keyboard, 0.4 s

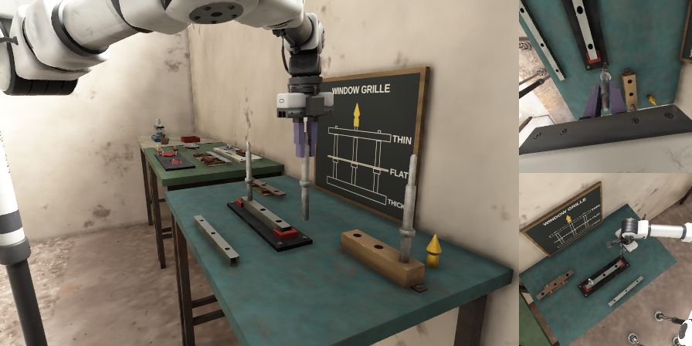R 96 111 658, 1 100 -1, 91 0 42, 15. Base. Camera 323, -1 23 97, 100 2 0

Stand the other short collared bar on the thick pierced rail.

> a49 w38 x15
